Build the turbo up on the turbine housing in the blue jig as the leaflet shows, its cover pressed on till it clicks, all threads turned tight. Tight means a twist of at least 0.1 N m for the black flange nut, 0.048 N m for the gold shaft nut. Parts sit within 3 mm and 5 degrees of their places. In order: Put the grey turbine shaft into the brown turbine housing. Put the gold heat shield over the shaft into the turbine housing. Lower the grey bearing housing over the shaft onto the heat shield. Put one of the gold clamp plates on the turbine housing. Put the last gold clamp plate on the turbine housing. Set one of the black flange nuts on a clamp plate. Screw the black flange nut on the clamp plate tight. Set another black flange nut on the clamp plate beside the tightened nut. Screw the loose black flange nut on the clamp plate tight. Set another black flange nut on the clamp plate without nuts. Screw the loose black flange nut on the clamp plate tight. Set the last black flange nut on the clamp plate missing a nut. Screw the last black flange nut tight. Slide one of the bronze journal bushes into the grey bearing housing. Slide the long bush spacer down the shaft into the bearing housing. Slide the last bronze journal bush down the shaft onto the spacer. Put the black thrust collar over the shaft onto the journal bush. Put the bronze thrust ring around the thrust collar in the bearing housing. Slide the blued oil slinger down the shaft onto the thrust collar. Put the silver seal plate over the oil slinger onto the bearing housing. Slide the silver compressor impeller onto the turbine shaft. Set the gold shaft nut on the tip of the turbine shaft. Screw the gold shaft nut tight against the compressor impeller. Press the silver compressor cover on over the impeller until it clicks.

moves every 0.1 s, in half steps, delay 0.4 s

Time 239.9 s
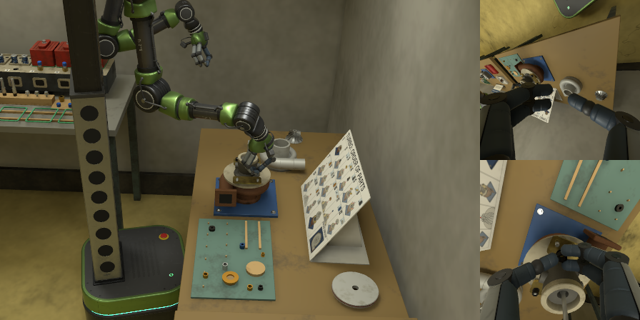C532 R530756644494600497413493452003t500489629i512510631m488509631e437698668 L476714774526581447542540582021t500519629i512482631m488481630e376693770

R501528501
R501526501
R499522501
R499514501
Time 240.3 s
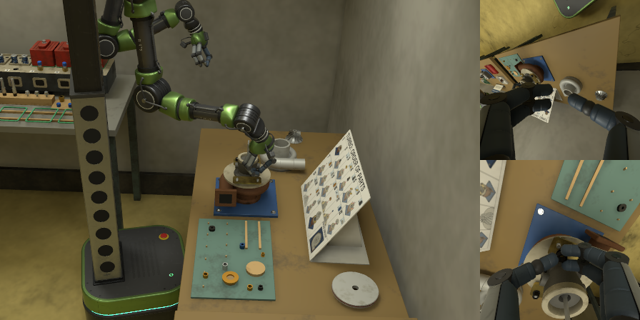C532 R530759644494600497413493452003t500489629i512510631m488509631e438698668 L476714774526581447542540582021t500519629i512482631m488481630e376693770

R497508500
hold
R497500500
hold
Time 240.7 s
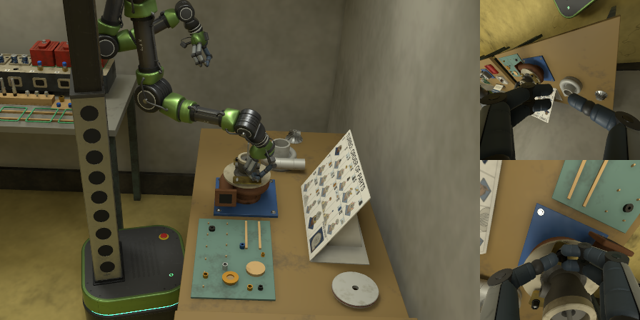C532 R531763644494600497413493452003t500489629i512510631m488509631e438698668 L476714774526581447542540582021t500519629i512482631m488481630e376693770

hold
Rt500501499i500499499m500499500
Rt500501500i500499500m500499500
Rt500498500i500502500m500502500
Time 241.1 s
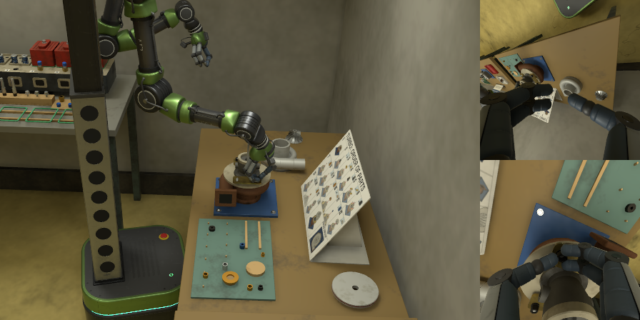C532 R531765644494600497413493452003t500489629i512510631m488509631e438698668 L476714774526581447542540582021t500519629i512482631m488481630e376693770

Rt500497500i500503500m500503500
Rt500496500i500505500m500505500
Rt500492500i500509500m500510500
Rt500492500i500509500m500510500
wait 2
Ri500501500
hold
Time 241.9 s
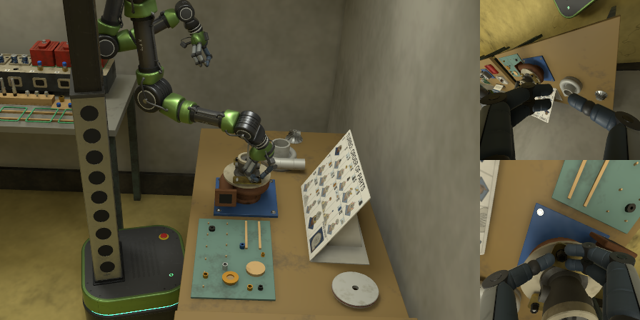C532 R531765644494600497413493452016t500483629i512517631m488516631e438698668 L476714774526581447542540582021t500519629i512482631m488481630e376693770

hold
R486498505499500501500
R467498514
R456498511498500504500
R462498494
R479498481
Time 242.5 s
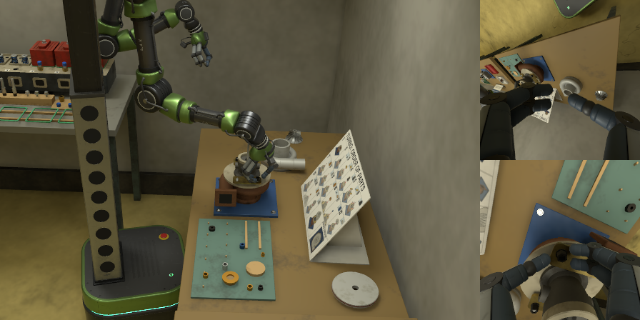C532 R531765644494600497413493452026t500478629i512521631m488521631e438698668 L476714774526581447542540582021t500519629i512482631m488481630e376693770

R499498484
R512498489
R517498486
R518498481
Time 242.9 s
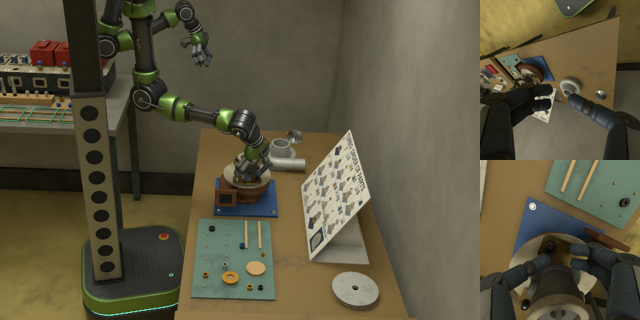C532 R525764645493600496413491452026t500478629i512521631m488521631e434698669 L476714774526581447542540581021t500519629i512482631m488481630e376693770

R514498474
R504500472t500503499
R492500474t500505498
R494500479t500506498
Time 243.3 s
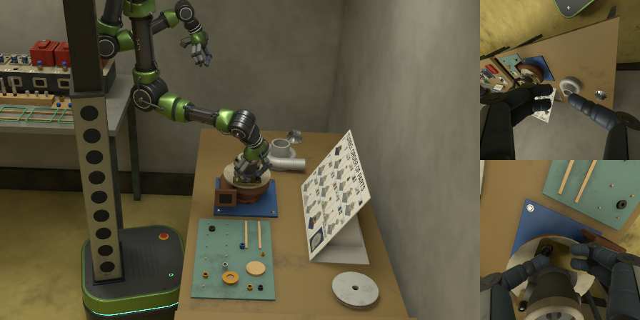C532 R526764644492600496413491452027t500477630i512521631m488521631e435698669 L476714774526580447542540581021t500519629i512482631m488481630e376693770

R502500482
R515500502t500507498
R524498535
R507498554t500499500
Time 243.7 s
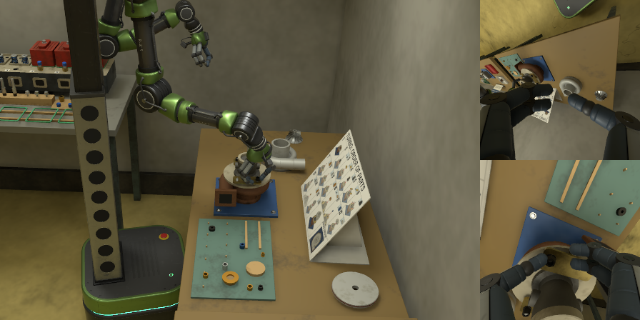C532 R528764640492600496413491452030t500474631i512521631m488521631e438698668 L477714774526581447542540581021t500519629i512482631m488481630e376693769

R470500550
R451500524
R458498496
R482498481
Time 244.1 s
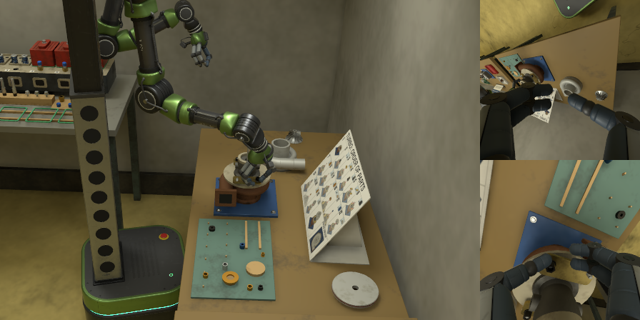C532 R530764639492600496413491452023t500481629i512521631m488521631e440698667 L476714774526581447542540582021t500519629i512482631m488481630e376693769

R503500483
R516500491
R522500488
R520498481t500500501
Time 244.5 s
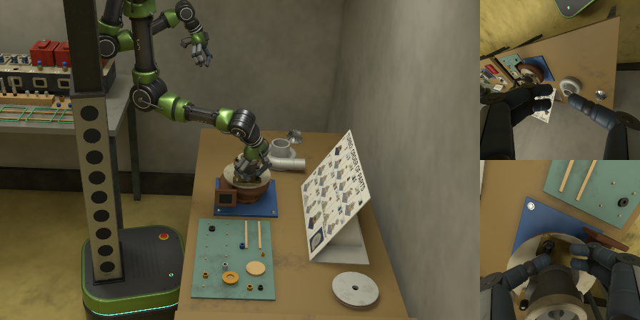C532 R525764645492600496413491452025t500479629i512521631m488521631e433698670 L476714774526581447542540581021t500519629i512482631m488481630e376693769

R515498472
R504500472
R492500474
R494500479t500505498
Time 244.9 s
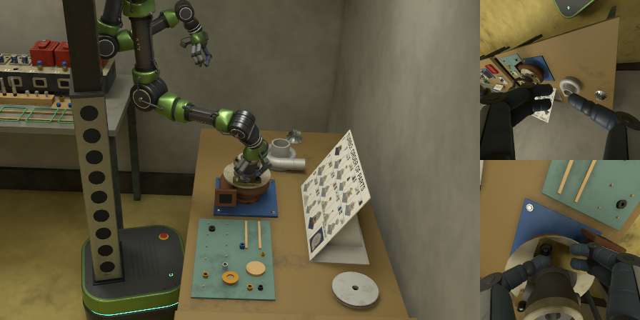C532 R525765644492600496413491451026t500478629i512521631m488521631e435698669 L476714774526580447542540581021t500519629i512482631m488481630e376693770

R504500480t500506497
R515500502t500507497
R524498535
R507498554t500501500
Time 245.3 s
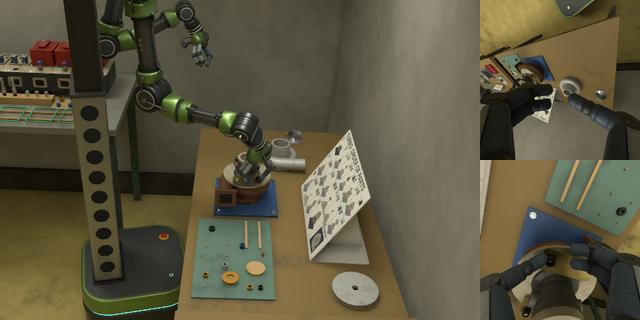C532 R528765640492600496413491452030t500474631i512521631m488521631e438698668 L477714774526581447542540581021t500519629i512482631m488481630e376693769

R470498550t500498501
R451500524
R458498496
R482498481
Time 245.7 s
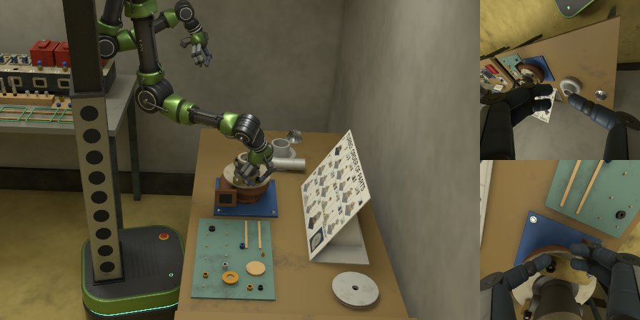C532 R530765639492600496413491452024t500480629i512521631m488521631e440698667 L476714774526581447542540582021t500519629i512482631m488481630e376693769

R503498483
R515500489
R522500488
R520498481
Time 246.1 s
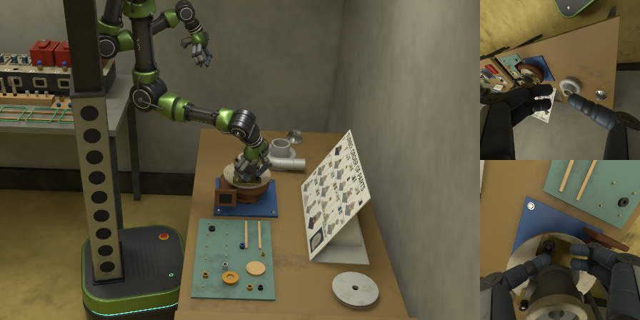C532 R525765645492600496413491452026t500478629i512521631m488521631e433698670 L476714774526581447542540581021t500519629i512482631m488481630e376693769

R518498472
R507500469
R495502472
R495500477t500505498
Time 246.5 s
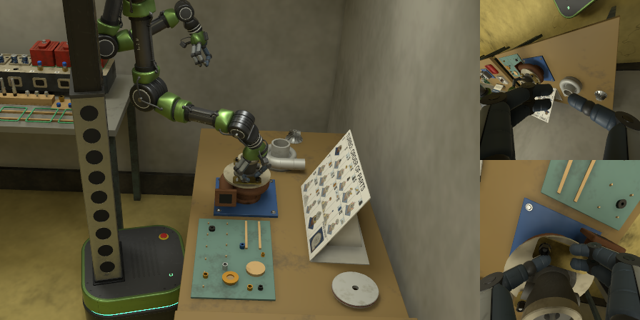C532 R525765644492600496413491451025t500479629i512521631m488521631e435698669 L476714774526580447542540581021t500519629i512482631m488481630e376693770

R504500480t500506498
R515498502t500506498
R524498535t500505498
R507498554t500500499
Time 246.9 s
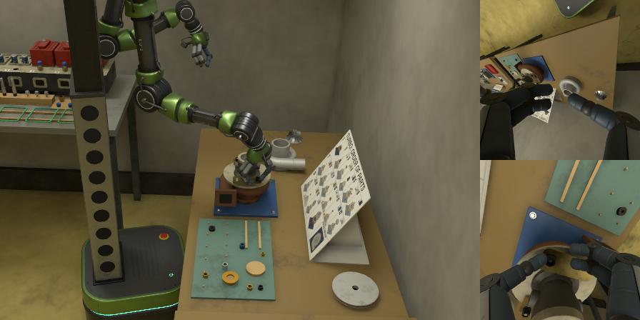C532 R528765640492600496413491452030t500474631i512521631m488521631e438698668 L477715774526581447542540581021t500519629i512482631m488481630e376693770

R470500550t500498501
R451500524
R458500496
R482498481
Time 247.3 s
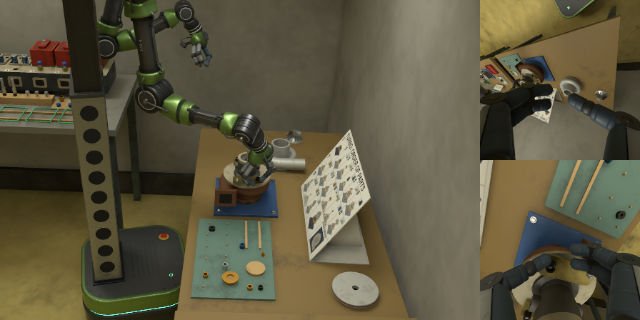C532 R530765639492600496413491452024t500480629i512521631m488521631e440698667 L476714774526581447542540582021t500519629i512482631m488481630e376693769

R502498485
R516500491
R522498488
R520498481
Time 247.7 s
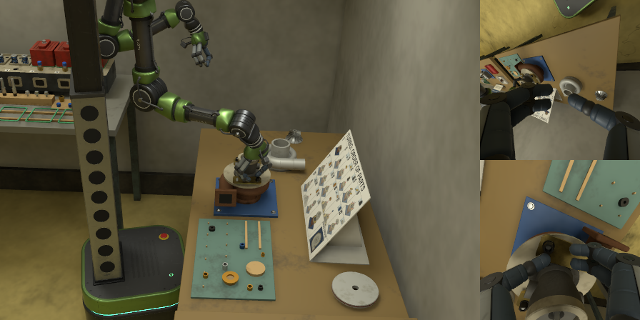C532 R525765645492600496413491452026t500478630i512521631m488521631e433698670 L476714774526581447542540581021t500519629i512482631m488481630e376693769

R514498474t500501499
R504500472
R494500476t500505498
R494500479
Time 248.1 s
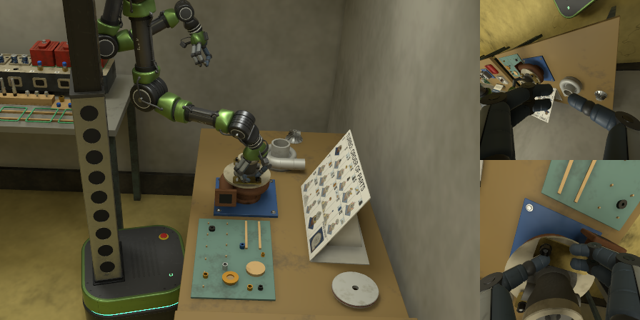C532 R525765644492600496413491451027t500477630i512521631m488521631e435698669 L476714774526580447542540581021t500519629i512482631m488481630e376693770

R504500480t500507497
R514500498t500507497
R519498526t500505498
R516498540t500500501
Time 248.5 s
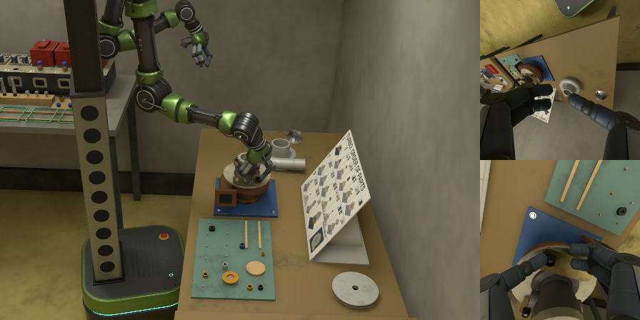C532 R528765640492600496413491452030t500474631i512521631m488521631e438698668 L477714774526581447542540581021t500519629i512482631m488481630e376693769

R507498531t500498501
Rt500497501
hold
hold
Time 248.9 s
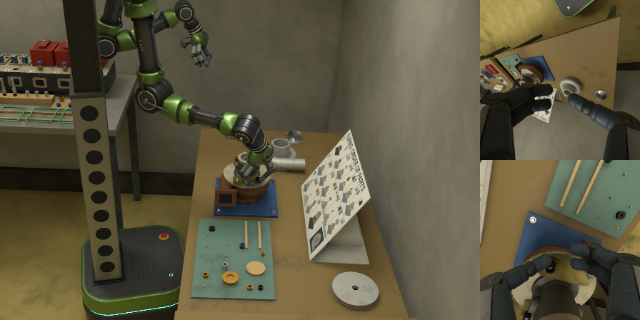C532 R529765639492600496413491452023t500481628i512521631m488521631e440698667 L476714774526581447542540582021t500519629i512482631m488481630e376693769

hold
hold
R478498515
R462498524
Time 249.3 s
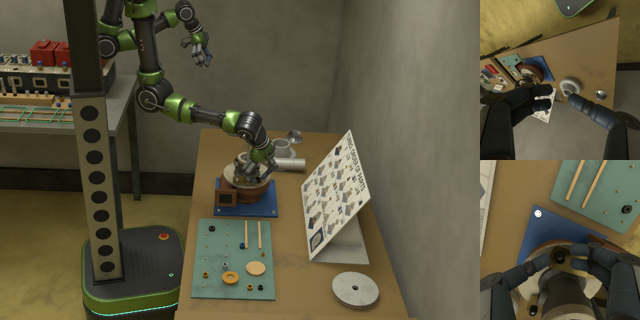C532 R531765643492600496413491452026t500478629i512521631m488521631e439698667 L476714774526581447542540581021t500519629i512482631m488481630e376693770

R457500513
R469498490
R488498481
R505498487
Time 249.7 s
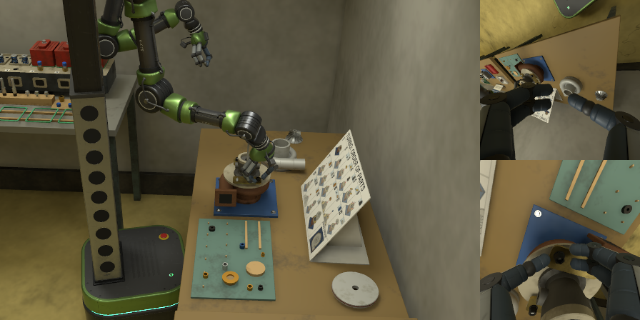C532 R530765643492600496413491452026t500478629i512521631m488521631e439698667 L476714774526581447542540582021t500519629i512482631m488481630e376693770

R515500489t500501500
R519500485t500502500
R518498478
R509498472
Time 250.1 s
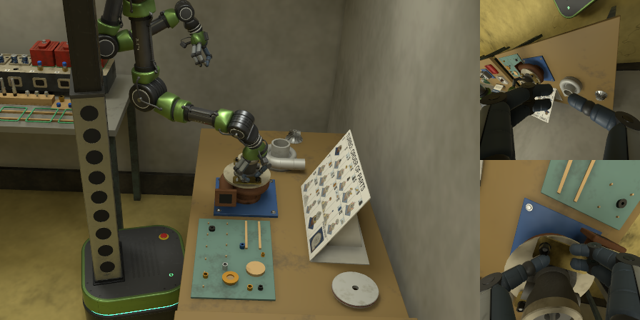C532 R524765644492600496413491452027t500477629i512521631m488521631e434698669 L476714774526580447542540581021t500519629i512482631m488481630e376693770

R500500473t500504499
R491500476t500506498
R498500480
R509500486t500507497
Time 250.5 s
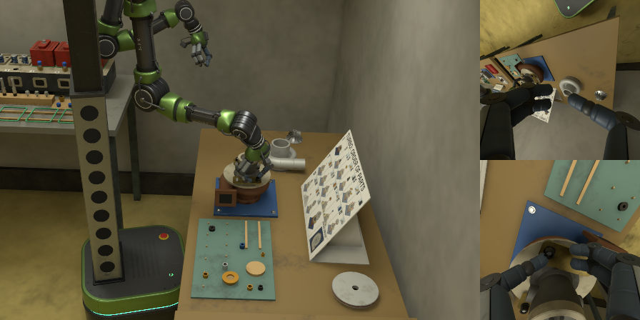C532 R527765643492600496413491451029t500475631i512521631m488521631e436698668 L476714775526580447542540581021t500519629i512482631m488481630e376693770

R519500518t500506498
R520498547t500503499
R489498556t500498501
R458498540
